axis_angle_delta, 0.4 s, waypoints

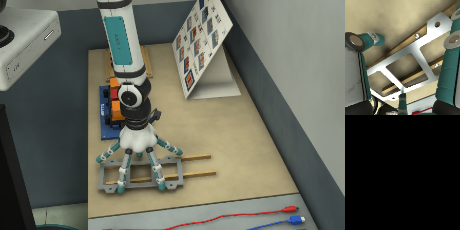R 450 -6 17, 0 0 -100, 34 -94 -1, 153, tips 0 -62 145, 112 -36 130, 51 82 144, -56 77 145, -112 -36 130. Base. Camera 802 -985 901, -21 80 -57, 97 23 -3

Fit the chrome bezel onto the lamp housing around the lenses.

position: -0.2 -0.4 0.1; rotation: 0.06 0.02 -1.00 6.5; gripper: 14.3; thumb: 0.0 0.1 0.0; index: 0.2 -0.1 -0.2; middle: 0.1 -0.9 0.3; ring: 0.3 -0.8 0.3; little: -0.2 -0.1 -0.2
base: 0.0 0.0 0.0
